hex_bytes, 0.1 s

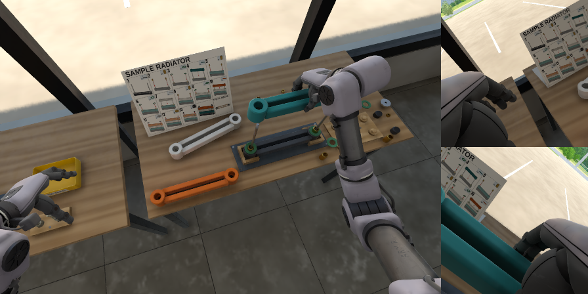R 256 538 424, 0 100 0, -31 0 95, 50, tips 16 14 125, 23 79 125, 5 79 125, -12 43 56, -28 40 51. L -382 538 123, 19 98 6, 30 0 -95, 96, tips 15 12 123, 26 -105 124, 5 -106 125, -16 -106 122, -40 -102 103. Base. Head -17 64. Camera 873, 0 90 44, 100 0 0

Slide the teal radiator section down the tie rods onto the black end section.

800800800800800800A14800800800800800800800800800800800800800800800800800800800800800000800800800800800800800800800800800800800800800800800800800800
